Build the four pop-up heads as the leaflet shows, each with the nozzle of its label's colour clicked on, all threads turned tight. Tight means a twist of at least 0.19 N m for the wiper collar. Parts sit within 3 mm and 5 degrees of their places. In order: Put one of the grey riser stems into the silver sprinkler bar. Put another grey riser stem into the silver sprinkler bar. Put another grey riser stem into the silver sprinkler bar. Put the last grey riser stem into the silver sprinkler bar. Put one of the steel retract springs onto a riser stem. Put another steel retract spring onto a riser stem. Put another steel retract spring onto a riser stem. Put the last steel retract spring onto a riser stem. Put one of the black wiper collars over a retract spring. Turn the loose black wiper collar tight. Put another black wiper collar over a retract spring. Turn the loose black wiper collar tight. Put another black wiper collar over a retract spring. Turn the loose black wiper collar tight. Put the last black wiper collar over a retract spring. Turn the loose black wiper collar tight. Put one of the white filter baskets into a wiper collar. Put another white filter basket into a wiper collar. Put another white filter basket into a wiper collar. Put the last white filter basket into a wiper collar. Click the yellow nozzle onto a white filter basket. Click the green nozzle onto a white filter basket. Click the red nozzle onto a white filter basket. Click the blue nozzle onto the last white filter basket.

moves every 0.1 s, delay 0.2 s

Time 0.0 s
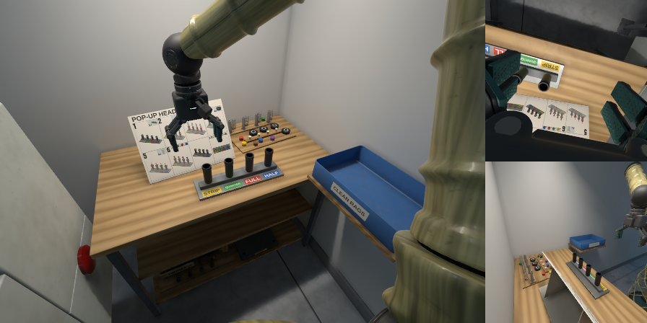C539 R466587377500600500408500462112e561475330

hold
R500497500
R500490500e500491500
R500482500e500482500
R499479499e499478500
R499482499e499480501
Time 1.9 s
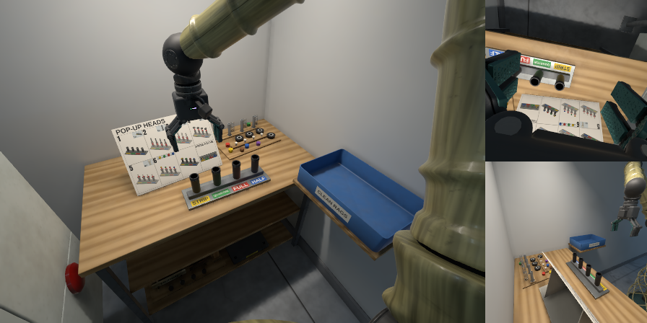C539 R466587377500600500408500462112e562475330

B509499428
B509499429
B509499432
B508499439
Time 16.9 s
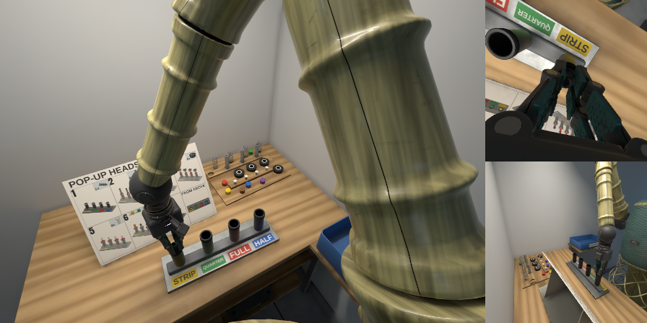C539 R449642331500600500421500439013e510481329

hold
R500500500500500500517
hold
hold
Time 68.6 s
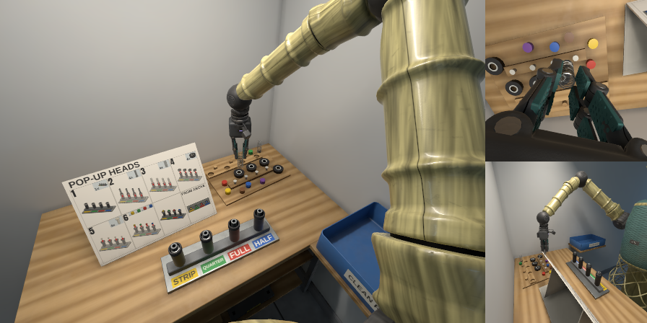C539 R495628421500600501400500494021e562497353

R492488434498493500500
R492488435499494500500e501475471
R491489436499494500500e501477472
R492490440499495500500e499480474
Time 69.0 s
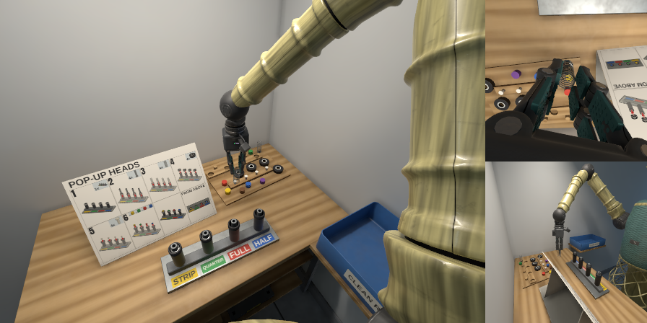C539 R492623392500600501401500484021e563484340

R493491447499496500500e498482477
R494496457499497500500e497488484
R495503468499498500500e494493491
R497509482499498500500e492498498
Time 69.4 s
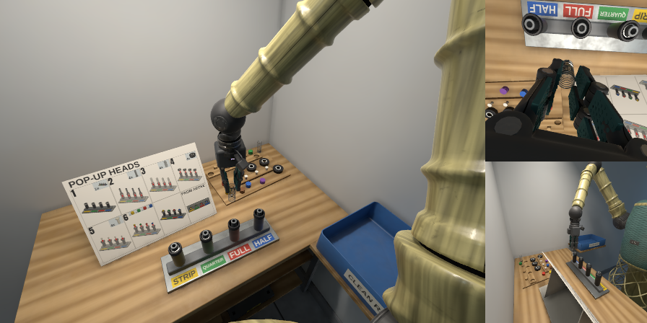C539 R489619367500600501403500477021e563474328

R498510492
R500507498
hold
hold
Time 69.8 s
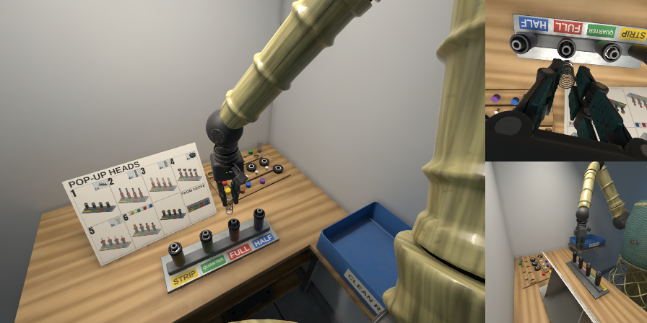C539 R488622357500600500403500474021e559473326

hold
R502500495
R505501490
R507501488
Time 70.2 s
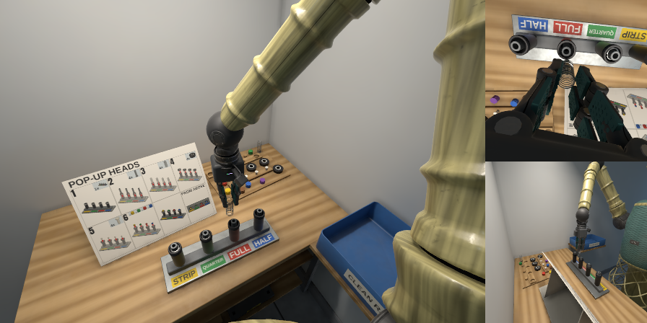C539 R488622357500600500403500474021e559473326

R506502489
R504504493
R502505497
R500506499
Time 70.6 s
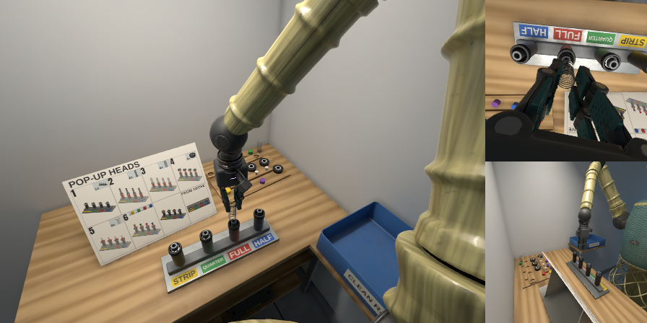C539 R491623353500600500403500474021e559471324

R500508499
R500513500
R499520500e485507512
R499528500
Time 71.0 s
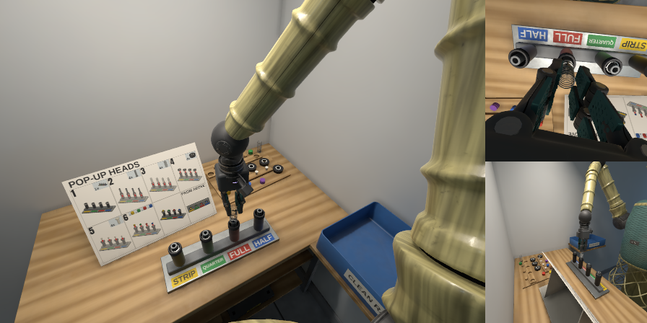C539 R491626352500600500403500474020e557471325

R500533500
R499528500
R499519499
R500511499
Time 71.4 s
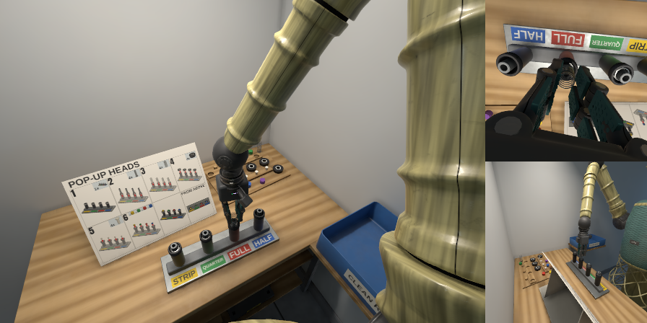C539 R491637352500600500403500474020e546475331

R500506499
R500502500
hold
hold
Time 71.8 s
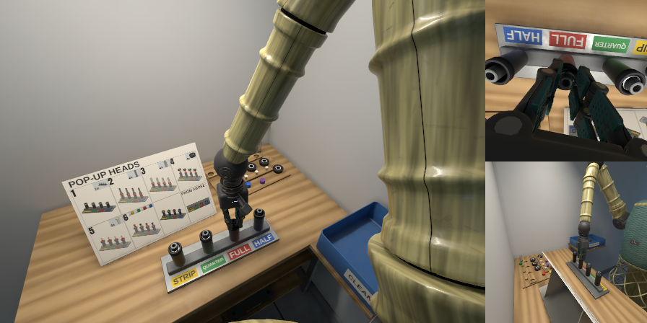C539 R491643352500600500403500474020e539478333

hold
R500500500500500500515
hold
hold
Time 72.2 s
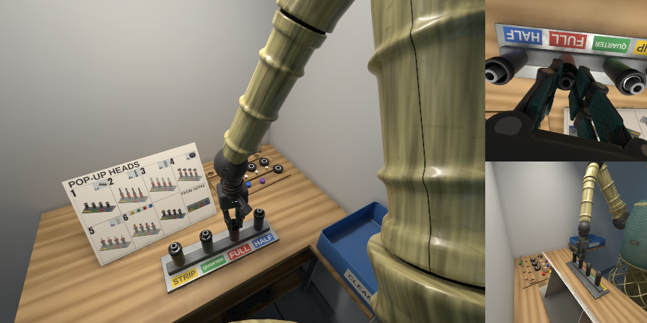C539 R491643352500600500403500474020e539478333

hold
R500493500
R500482500e521494494
R502472508e537493493
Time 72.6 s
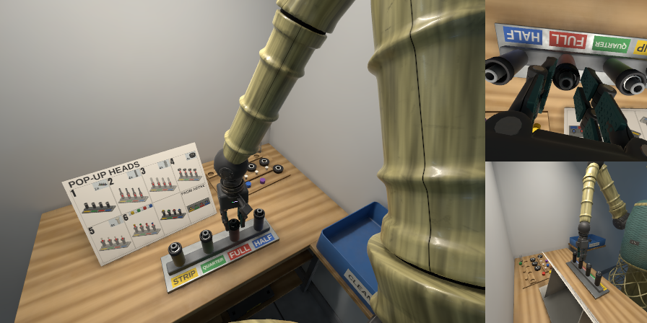C539 R491643352500600500403500474036e539478333

R505465523
R509473541500500500506
R513491556e535518519
R515505564e526526529
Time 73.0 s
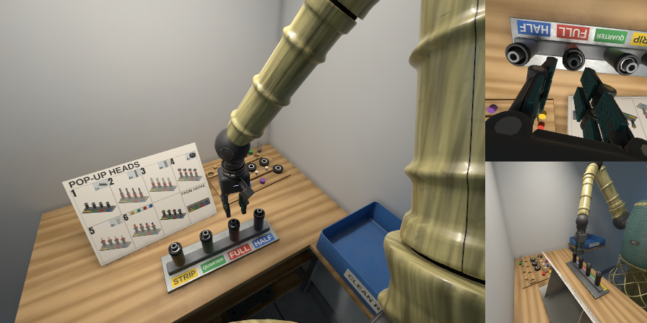C539 R493631359500600501403500474036e553475331

R515510567e520528529
R515509566e515529528
R515508565e512529526
R515509566e509529525
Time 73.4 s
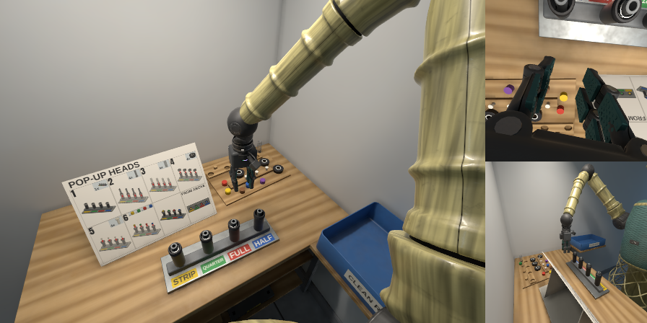C539 R499632386500600499403500474042e567485340

R515510566e507530525
R515509566e504531525
R515509566e502532525
R514509566501500499500e499534525
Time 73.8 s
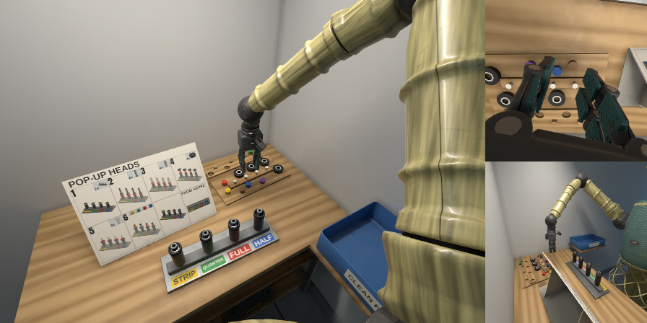C539 R505635415500600499403499474042e572498352

R514509566
R514509566
R514509566
R513508565e488542524
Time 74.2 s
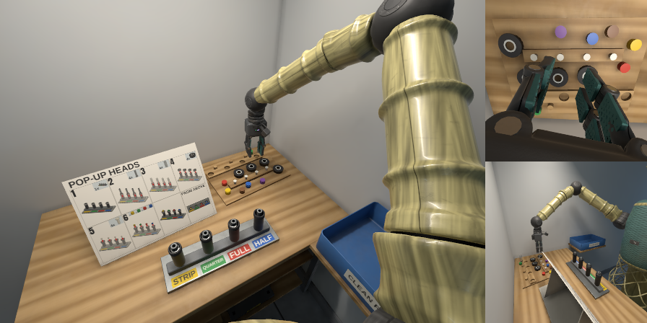C539 R512639443500600499403500474042e573513363

R513509566
R513511563
R511515557
R508518541
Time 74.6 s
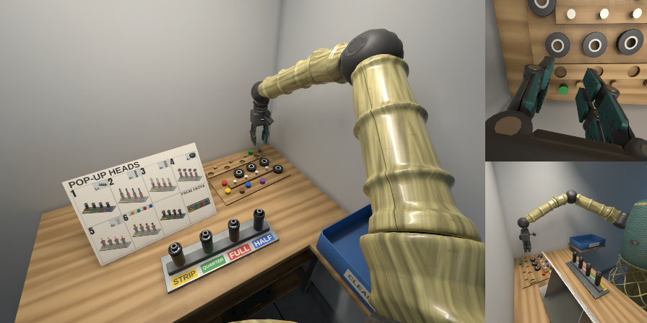C539 R518642472500600498403499474042e567531373

R503521520
R499516506
R498508500
hold
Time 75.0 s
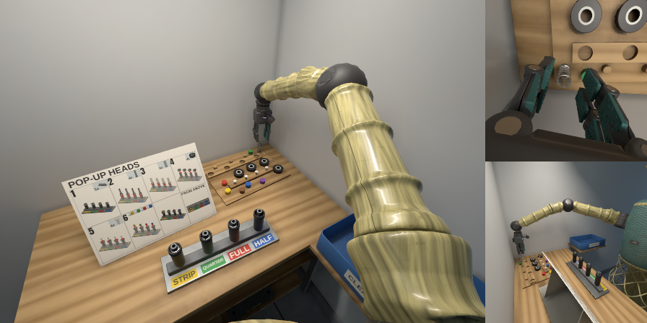C539 R522649486500600498403499474042e559549380

hold
hold
R499505500
R498510501
